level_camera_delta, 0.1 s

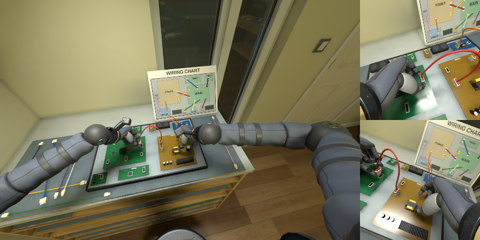R -6 531 371, -37 93 -7, -19 -1 98, 19, tips 15 23 125, 15 71 126, 6 43 74, -10 40 66, -21 39 59. L -199 542 382, 47 88 -3, 23 -16 -96, 8, tips 13 -32 124, 15 -65 126, 6 -44 67, -10 -42 59, -22 -41 54. Base. Camera 625, 0 71 70, 100 0 0

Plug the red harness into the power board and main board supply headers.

R500500500500500500499t500500500i500500500m500500500r500500500l500500500 L501509501497500509492t502493498i501507499m500500500r500500500l500500500 B500500500
